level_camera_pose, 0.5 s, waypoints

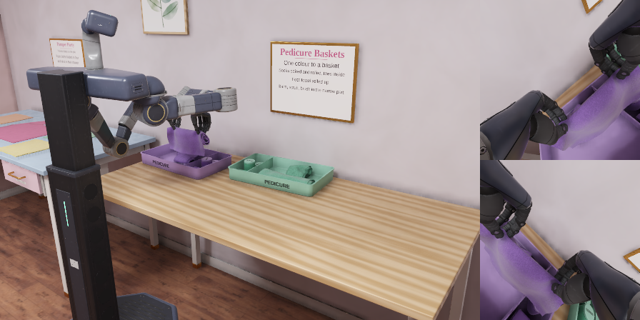R -208 544 2040, 2 100 9, 43 -9 90, 2, tips 18 39 124, 20 58 125, 4 55 125, -12 51 122, -27 52 110. L -338 543 2133, 8 99 6, -71 10 -70, 2, tips 16 -39 124, 22 -57 126, 4 -55 125, -13 -50 122, -28 -51 109. Base. Camera 751, -1 32 95, 100 2 0
R448636760502600509543491590002t500500500i500500500m500500500r500500500l500500500 L415636783508599506429510430002t500500500i500500500m500500500r500500500l500500500 B500500500

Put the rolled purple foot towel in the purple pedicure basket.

R428639773502600508549492587000t500520491i500488496m500493497r500499500 L397639798508600503425508435000t502478490i498514494m500506497r500500499
